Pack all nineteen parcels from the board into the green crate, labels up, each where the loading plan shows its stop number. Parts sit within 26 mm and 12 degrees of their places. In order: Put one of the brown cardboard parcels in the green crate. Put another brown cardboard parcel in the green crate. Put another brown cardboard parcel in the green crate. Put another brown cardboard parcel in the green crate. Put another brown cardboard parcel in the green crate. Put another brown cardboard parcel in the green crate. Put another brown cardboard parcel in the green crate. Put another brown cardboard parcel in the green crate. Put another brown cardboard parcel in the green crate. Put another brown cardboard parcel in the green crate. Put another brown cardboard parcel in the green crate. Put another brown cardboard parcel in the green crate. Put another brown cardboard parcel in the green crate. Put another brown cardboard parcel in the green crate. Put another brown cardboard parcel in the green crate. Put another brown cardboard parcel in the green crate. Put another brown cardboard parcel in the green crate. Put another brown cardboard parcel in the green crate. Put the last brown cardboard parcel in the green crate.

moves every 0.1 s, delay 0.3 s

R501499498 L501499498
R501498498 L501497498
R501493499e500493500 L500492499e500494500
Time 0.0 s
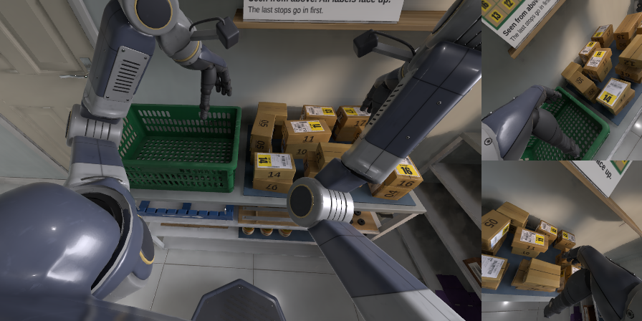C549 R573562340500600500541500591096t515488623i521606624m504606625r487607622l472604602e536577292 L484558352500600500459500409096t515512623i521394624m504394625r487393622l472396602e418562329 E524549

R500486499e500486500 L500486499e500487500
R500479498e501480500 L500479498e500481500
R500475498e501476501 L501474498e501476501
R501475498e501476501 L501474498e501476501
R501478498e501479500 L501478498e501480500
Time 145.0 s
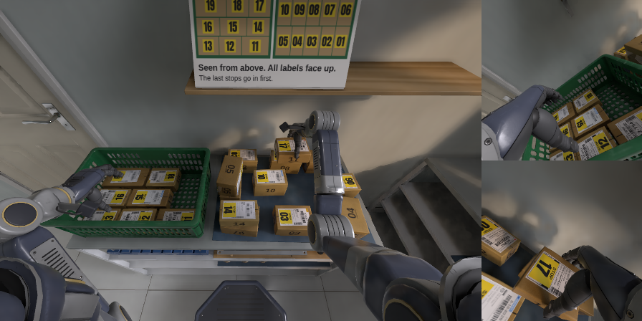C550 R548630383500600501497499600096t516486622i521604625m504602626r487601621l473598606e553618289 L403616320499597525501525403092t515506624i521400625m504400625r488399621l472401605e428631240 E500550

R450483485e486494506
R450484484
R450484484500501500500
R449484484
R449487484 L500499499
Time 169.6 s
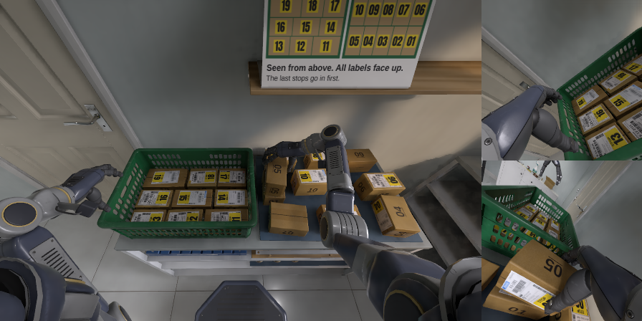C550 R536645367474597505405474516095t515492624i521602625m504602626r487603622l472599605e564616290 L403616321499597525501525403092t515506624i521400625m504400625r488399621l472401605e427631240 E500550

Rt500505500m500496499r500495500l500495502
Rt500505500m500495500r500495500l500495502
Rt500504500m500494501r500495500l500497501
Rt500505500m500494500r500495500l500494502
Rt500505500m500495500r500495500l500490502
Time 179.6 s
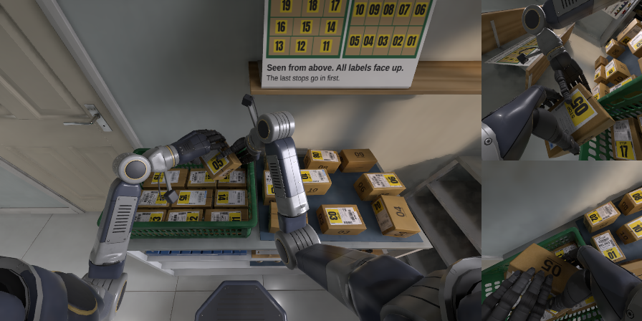C550 R488612352421561496544561566091t516495625i521603625m504599626r487599622l472600604e535620283 L475606350526577559419550470092t516509624i521402626m504404625r488404622l472407607e419626258 E500550

Ri500498501l499501499
Ri501499501
hold
hold
hold
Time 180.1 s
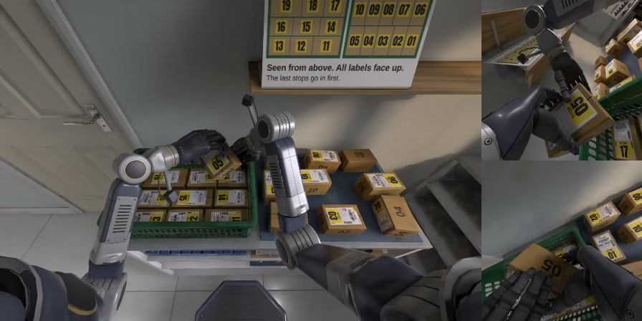C550 R488612352421561496544561566096t515490624i521604625m504604626r488605622l473600604e535620283 L475606350526577559419550470092t516509624i521402626m504404625r488404622l472407607e419626258 E500550

hold
R510494502 L492505495
R521488506 L482511492
R532482507501499499500 L470515489497503503500
R540482505502497497500 L462518487492506507500
R544489496504495493500 L456521487490508508500e474488501
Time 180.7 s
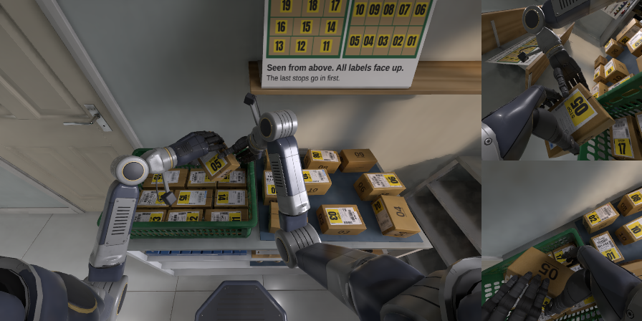C550 R492610354421561496544561566096t515490624i521604625m504604626r488605622l473600605e535619285 L471609349526576559419551470092t516509624i521402626m504404625r488404622l472407607e421628254 E500550

R545498487507493489500 L454522487489510509500e470485503
R545503482509491487500 L453522486488510510500
R544504480509490487500e524510489 L453521486488510510500
R544504480508491487500e532509489 L453521487488510510500
R544504481508491487500e534508487 L454521487488510509500t498473504r500505500
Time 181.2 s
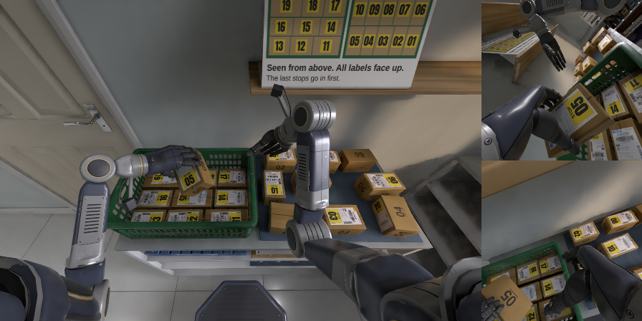C550 R516606351431572495544547576096t515490624i521604625m504604626r488605622l473600605e544619287 L448621342522589541409533476092t516509624i521402626m504404625r488404622l472407607e410623252 E500550

R544504482508491487500e526508484 L455522487488509509500
R544504481508491488500 L455522487488509510500
R544504480508491488500 L455522487488510510500
R544504480508491487500 L457521487489510509500
R544504481508491487500 L465517489491508508500
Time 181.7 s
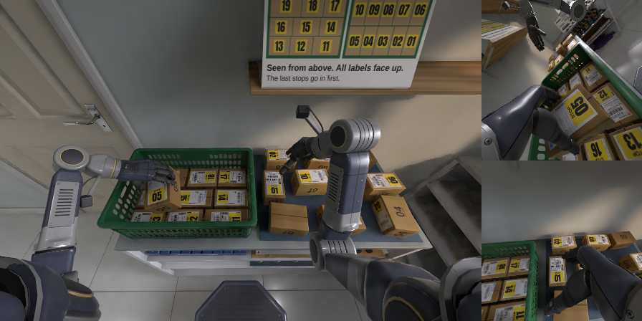C550 R540609341451587498539523589096t515490624i521604625m504604626r488605622l473600605e558625278 L422634334511598517401513489092t515509624i521402626m504404625r487405621l472407607e397614256 E500550

R544504481509491487500 L474512492493505507500
R545505480509491487500 L486505495496503504500
R545505480508491487500
R544505480508490487500 L501499499
R544505481508490487500
